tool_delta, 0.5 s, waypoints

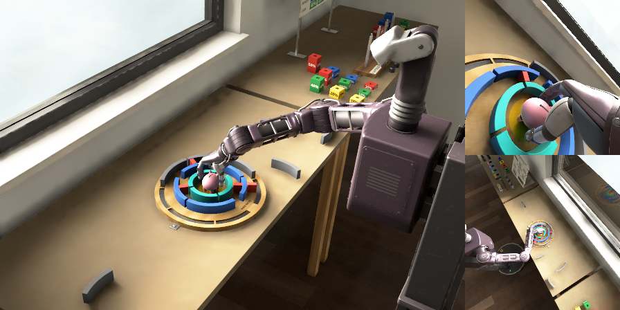R -32 989 1308, 1 100 1, -83 1 56, 60, tips 12 3 105, 20 76 105, 5 75 105, -8 34 53, -16 31 49. Base. Camera 1847, 2 56 82, 100 -3 0

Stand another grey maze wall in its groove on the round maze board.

R499500456500500500506t500496500i500503500m500504500r500500501l499502501 B500500500
